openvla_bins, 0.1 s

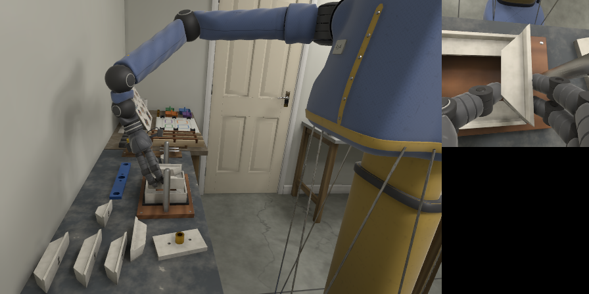R -219 108 988, 39 90 21, 12 17 -98, 28, tips 0 -25 176, 15 26 178, -15 25 178. Camera 551, 9 -94 -33

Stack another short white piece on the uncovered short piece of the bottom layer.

128 131 130 131 128 129 22 128 128 128 128 128 128 128 128 128
